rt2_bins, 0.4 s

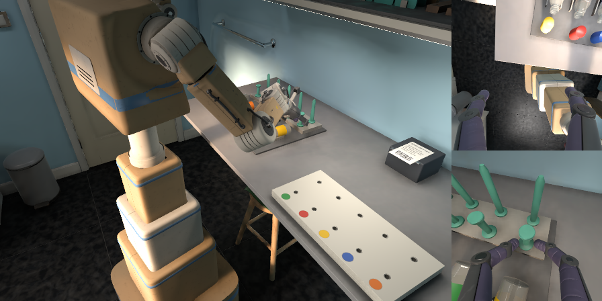R 556 -224 47, 70 5 -71, 6 -100 0, 24, tips 0 -21 146, 0 20 146. L 272 215 200, 0 0 -100, 0 -100 0, 126, tips 0 75 146, 0 -74 147. Base. Camera -325 -910 671, 49 66 -57, 78 -62 -4

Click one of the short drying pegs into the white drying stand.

0 132 128 125 128 128 128 235 128 132 128 128 123 128 128 128 128 128 128 128 0 128 128 128 128 128 128 128 128 128
